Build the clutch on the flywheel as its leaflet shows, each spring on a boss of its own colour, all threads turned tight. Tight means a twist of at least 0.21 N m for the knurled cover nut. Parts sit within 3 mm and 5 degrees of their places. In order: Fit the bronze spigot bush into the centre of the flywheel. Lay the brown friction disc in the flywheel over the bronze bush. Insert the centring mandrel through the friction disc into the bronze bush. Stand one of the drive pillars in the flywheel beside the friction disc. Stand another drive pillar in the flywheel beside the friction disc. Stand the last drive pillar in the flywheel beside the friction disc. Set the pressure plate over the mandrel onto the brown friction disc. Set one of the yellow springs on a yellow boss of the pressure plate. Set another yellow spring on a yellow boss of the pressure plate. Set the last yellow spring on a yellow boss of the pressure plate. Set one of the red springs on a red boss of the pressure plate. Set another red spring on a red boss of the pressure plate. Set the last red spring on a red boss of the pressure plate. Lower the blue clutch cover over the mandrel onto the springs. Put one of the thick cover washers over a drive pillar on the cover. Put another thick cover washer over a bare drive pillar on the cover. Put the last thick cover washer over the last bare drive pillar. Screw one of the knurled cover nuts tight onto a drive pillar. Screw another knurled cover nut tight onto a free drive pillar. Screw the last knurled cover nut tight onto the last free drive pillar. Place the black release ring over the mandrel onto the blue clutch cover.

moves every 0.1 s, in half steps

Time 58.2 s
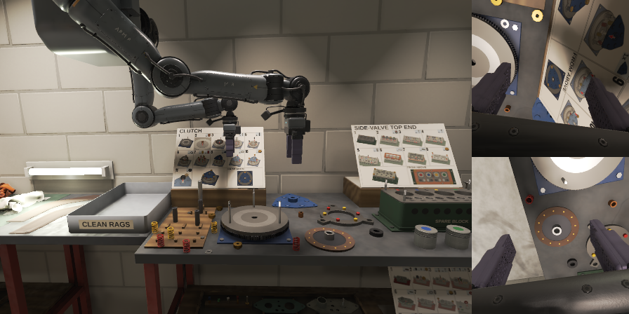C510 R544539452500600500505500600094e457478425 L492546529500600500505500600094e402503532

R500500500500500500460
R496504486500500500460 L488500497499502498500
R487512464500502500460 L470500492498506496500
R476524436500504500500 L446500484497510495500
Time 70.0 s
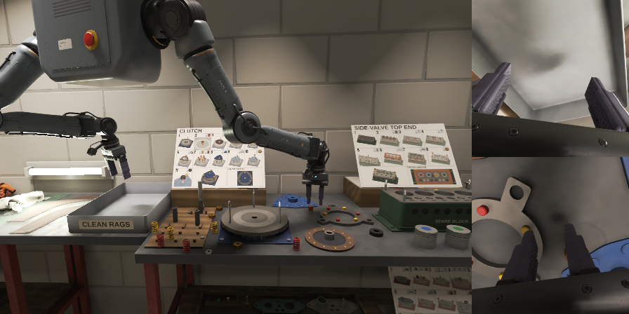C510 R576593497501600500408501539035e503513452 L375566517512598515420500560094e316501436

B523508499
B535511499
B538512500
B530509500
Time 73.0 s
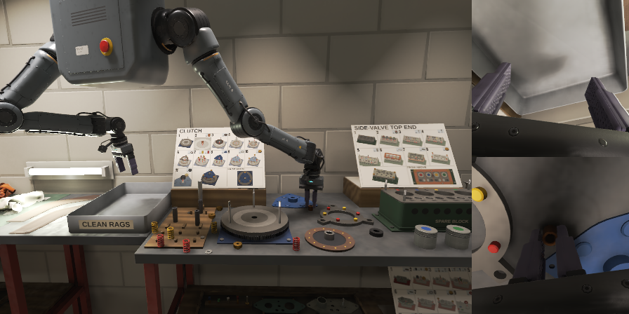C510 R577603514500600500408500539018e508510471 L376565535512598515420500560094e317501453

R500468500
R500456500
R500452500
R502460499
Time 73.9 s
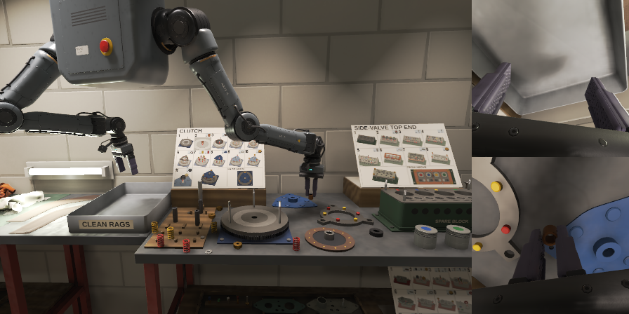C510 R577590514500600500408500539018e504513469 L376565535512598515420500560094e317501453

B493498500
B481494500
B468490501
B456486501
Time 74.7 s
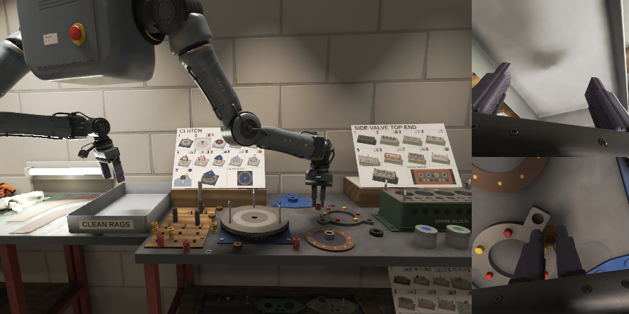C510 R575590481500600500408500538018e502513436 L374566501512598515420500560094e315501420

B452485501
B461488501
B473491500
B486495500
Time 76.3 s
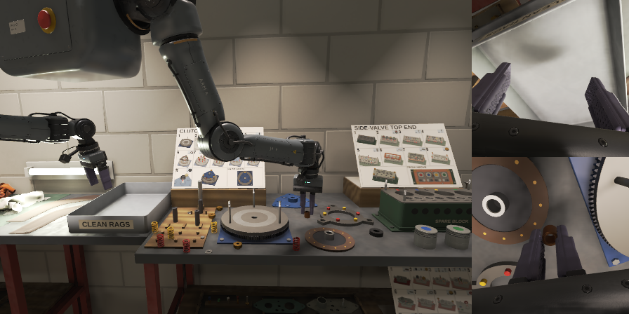C510 R557589466500600500405500532018e489518414 L373566481512598516420500560094e314501400

R406494520500488500500
R404496521499488503500
R402496522499488503500
R405496523500488500500
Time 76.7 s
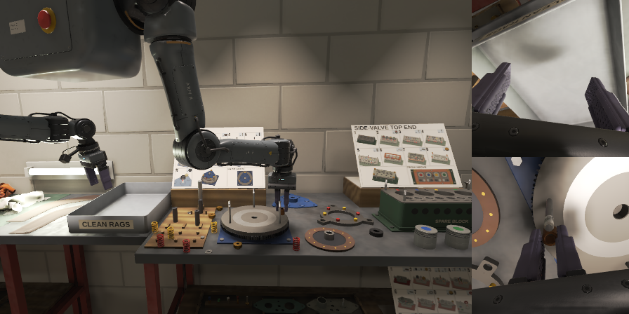C510 R535588471500600500403500523018e474522410 L373565481512598516420500560094e314501400

R406496520500488500500
R410498520501490502500
R421502520501490502500
R444510513500492500500
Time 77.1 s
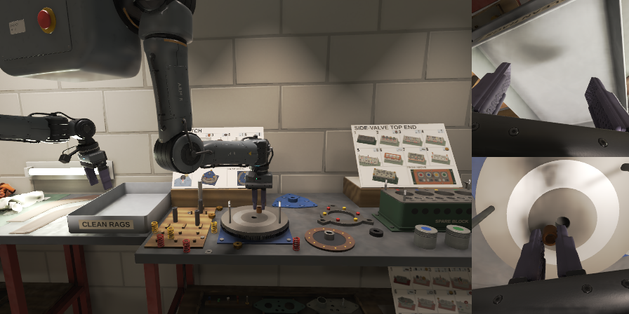C510 R516588475500600500401500515018e465523405 L373565481512598516420500560094e314501400

R469514506500496500500
R488510503
R496504502
hold
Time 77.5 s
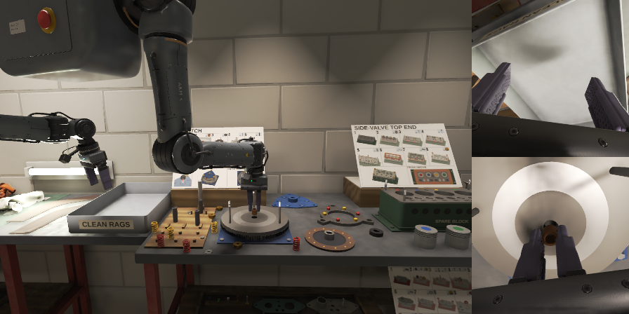C510 R514590475500600500401500514018e464523403 L373565481512598516420500560094e314501400

hold
R500510500
R500518500498500501500
R500520500
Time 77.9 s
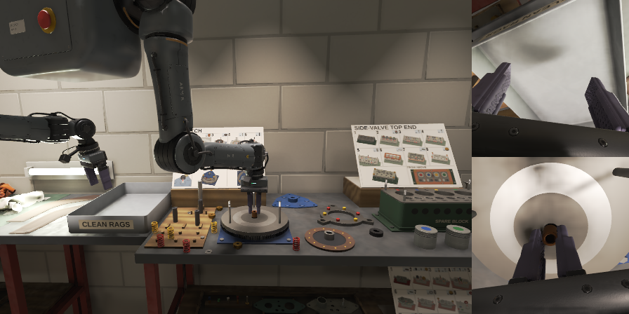C510 R514592475499600499401499514018e465523403 L373565481512598516420500560094e314501400

R498518501
R500516500
R502516499
hold
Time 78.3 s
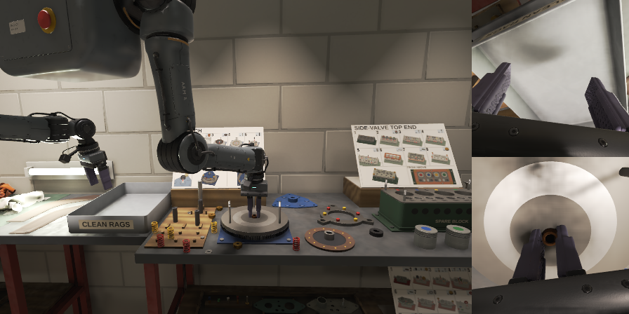C510 R514596475499600500401499514018e467523403 L373565481512598516420500560094e314501400

R500502500
hold
hold
R500502500500500500510
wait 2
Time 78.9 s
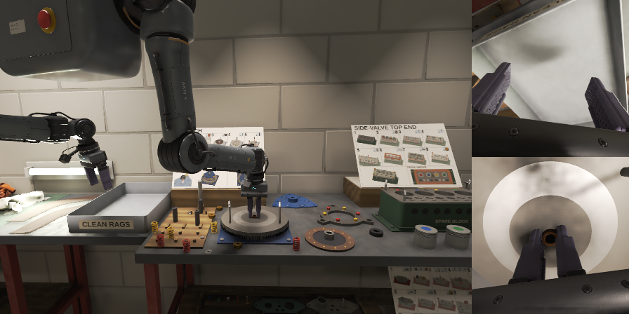C510 R514596475499600499401499514018e468523402 L373565481512598516420500560094e314501400

hold
hold
hold
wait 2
R500496500 L500496500
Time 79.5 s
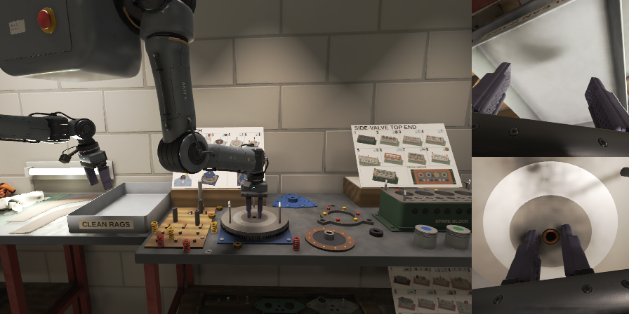C510 R514596475499600499401499514028e468523402 L373565481512598516420500560094e314501400

R500482500e502482499 L500482500e500482500
R500466500e503464501 L500466500e500464500
R500460500e503456501 L500460500e500456500
R500464500e502460499 L500464500e500460500
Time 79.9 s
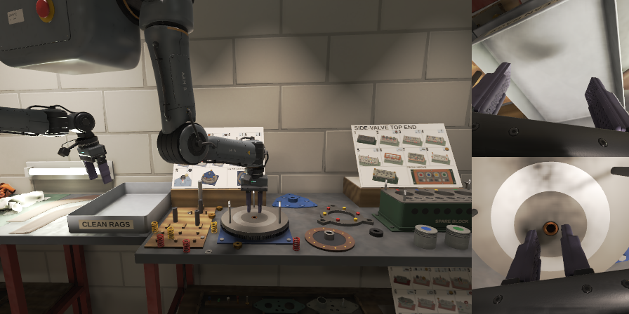C510 R514590476499600499401499514028e468517403 L373559481512598516420500560094e314494400

R500474500e500470500 L500474500e500472500
hold
R500498500 L500498500
hold
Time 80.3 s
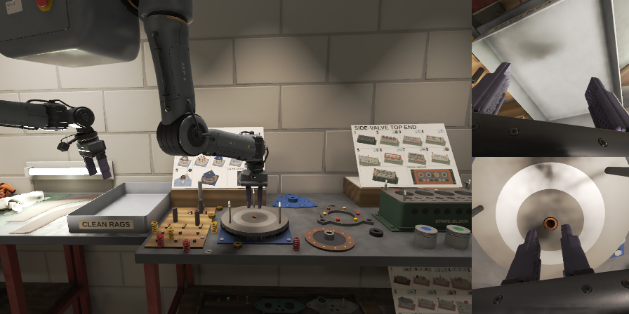C510 R514587475499600499401499514028e468513403 L373556481512598516420500560094e314491400

hold
hold
R500476500
R505454497500502500519
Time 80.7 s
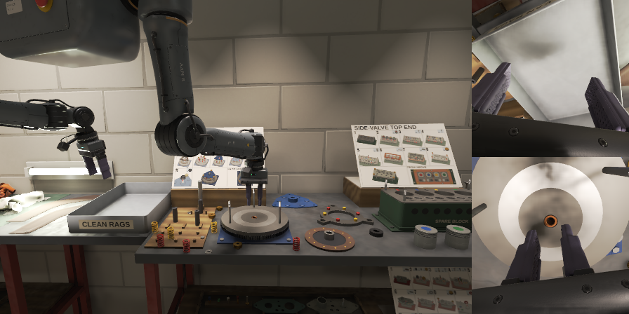C510 R514583475499600500401499514028e467513403 L373556481512598516420500560094e314491400

R528442489500512500500
R551440478500524500500
R574462469500534500500
R589492463497540499500
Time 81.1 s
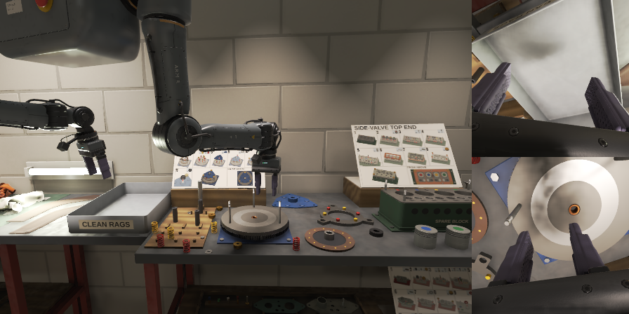C510 R527573470499600500406499534047e463513407 L373556481512598516420500560094e314491400

R596504459497542499500
R596504459500544500500
R594506460501544497500
R594506460499544498500
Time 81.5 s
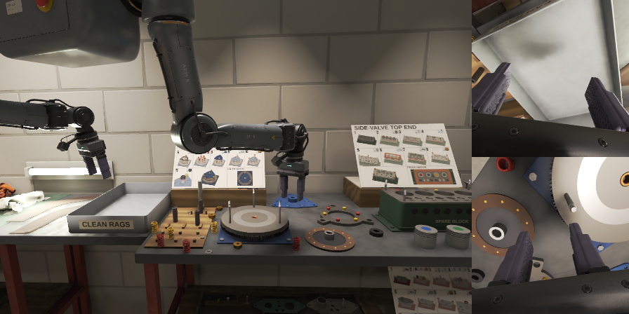C510 R548575461499600500422500563047e473512410 L373556481512598516420500560094e314491400

R596506459499544498500
R595506462501542497500
R586516462500540500500
R575528467500536500500
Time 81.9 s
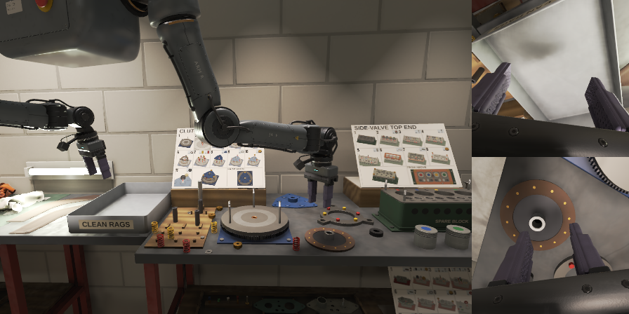C510 R568578452499600500446500584047e487509413 L373556481512598516420500560094e314491400

R551544478499524498500
R529558486499512498500
R511564495
R502562499499502498500
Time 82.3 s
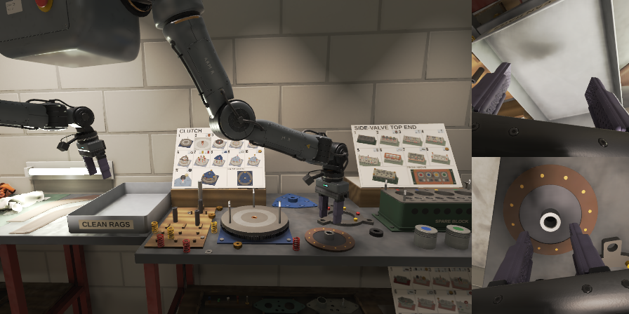C510 R574590450499600499454500589047e496505414 L373556481512598516420500560094e314491400

R501552502
R498540501
R500520500
hold
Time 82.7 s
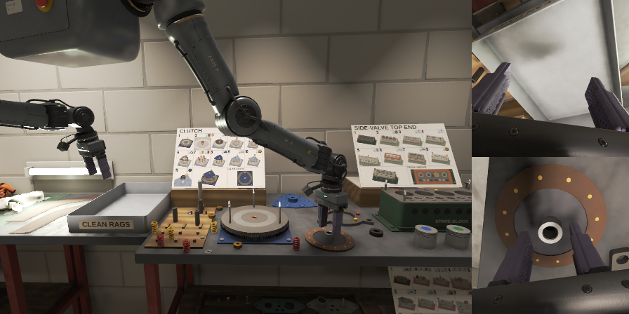C510 R574597450500600499455501589047e500503416 L373556481512598516420500560094e314491400

hold
hold
R498516501503500501500
R498530501
R500530500
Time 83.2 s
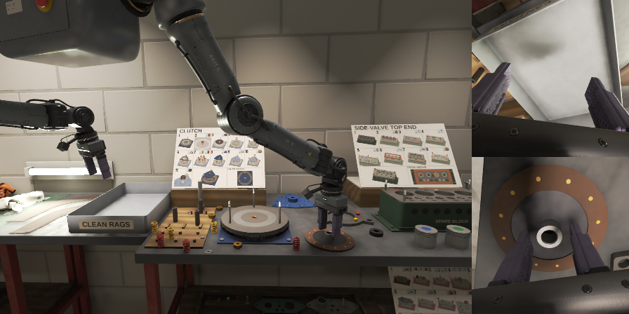C510 R573601450500600500455499589047e502502417 L373556481512598516420500560094e314491400

R502522499
R502512499
R500504500
hold
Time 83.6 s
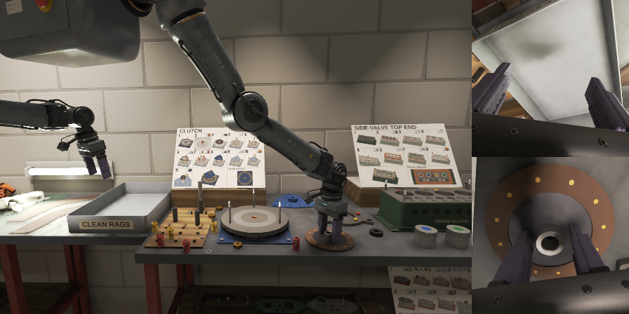C510 R574604450500600500455499589047e504501418 L373556481512598516420500560094e314491400

R500500500500500500460
R500500500500500500460
R500502500500500500460
hold
R501500502500500500464
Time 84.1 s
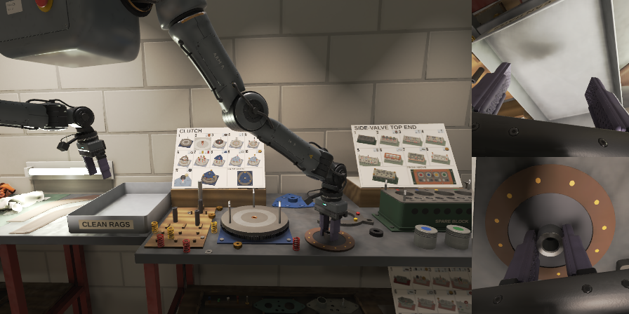C510 R574604450500600500455499589031e505500418 L373556481512598516420500560094e314491400

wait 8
R501498502
hold
hold
hold
